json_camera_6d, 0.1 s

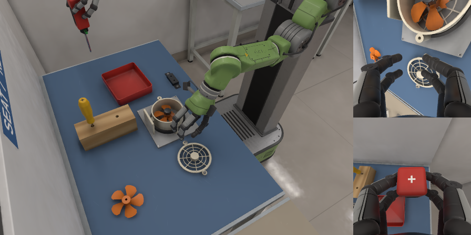R -334 -364 854, -59 74 32, -55 -66 51, 35, tips 18 -26 146, 18 25 146, -18 25 146, -18 -26 146. L 27 44 813, -42 76 50, 70 -9 71, 38, tips 18 27 146, 18 -27 146, -18 -28 147, -18 28 147. Base. Camera 747, 1 -62 -79
{"right": {"position": [-0.334, -0.364, 0.854], "rotation": [-0.588, -0.127, -0.799, -0.548, -0.664, 0.509], "gripper": 0.035, "thumb": [0.018, -0.026, 0.146], "index": [0.018, 0.025, 0.146], "middle": [-0.018, 0.025, 0.146], "ring": [-0.018, -0.026, 0.146]}, "left": {"position": [0.027, 0.044, 0.813], "rotation": [-0.585, -0.646, 0.491, 0.696, -0.089, 0.713], "gripper": 0.038, "thumb": [0.018, 0.027, 0.146], "index": [0.018, -0.027, 0.146], "middle": [-0.018, -0.028, 0.147], "ring": [-0.018, 0.028, 0.147]}, "base": [0.000, 0.000, 0.000]}

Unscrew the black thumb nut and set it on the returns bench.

{"right": {"position": [-0.334, -0.365, 0.853], "rotation": [-0.588, -0.127, -0.799, -0.548, -0.664, 0.509], "gripper": 0.020, "thumb": [0.018, 0.003, 0.132], "index": [0.019, -0.017, 0.123], "middle": [-0.017, -0.016, 0.125], "ring": [-0.017, 0.015, 0.126]}, "left": {"position": [0.026, 0.032, 0.820], "rotation": [-0.259, -0.630, 0.732, 0.893, 0.134, 0.430], "gripper": 0.038, "thumb": [0.018, 0.026, 0.146], "index": [0.018, -0.027, 0.146], "middle": [-0.018, -0.028, 0.147], "ring": [-0.018, 0.027, 0.147]}, "base": [0.000, 0.000, 0.000]}
